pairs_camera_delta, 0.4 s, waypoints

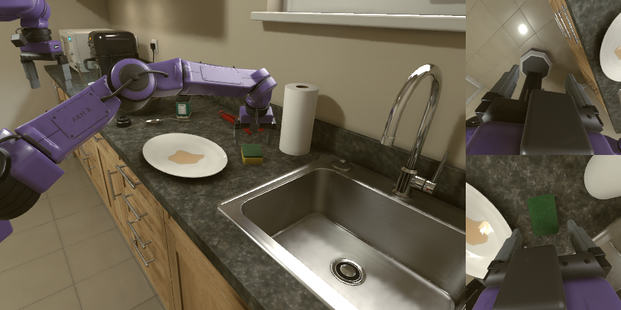R 65 -47 922, -3 68 74, 100 -1 5, 94. L -540 -209 847, -1 89 45, 99 8 -12, 94. Camera 1364, 2 -89 -45

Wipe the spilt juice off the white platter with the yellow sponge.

R: position x=+1 y=+17 z=+21 rotation rx=-0.2 ry=+0.2 rz=+0.1 | L: position x=+0 y=+0 z=+0
